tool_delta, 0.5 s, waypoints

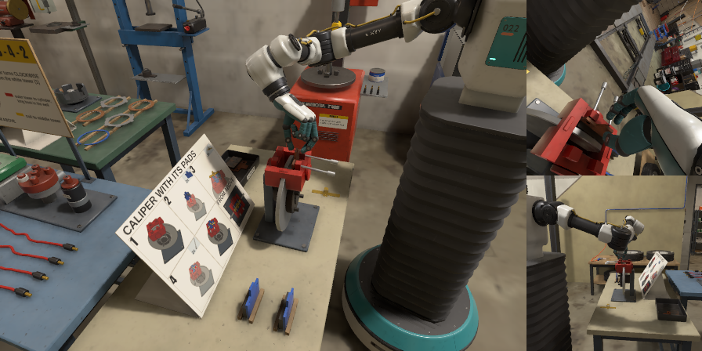R 76 437 700, -9 96 -28, 95 0 -32, 19, tips 15 30 124, 24 64 126, 6 64 125, -10 40 66, -21 39 59. Base. Camera 1490, -2 60 80, 100 4 0

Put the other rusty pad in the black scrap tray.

R503500510500500500494t500504500i500494500m500495500r500500500l500500500 B500500500
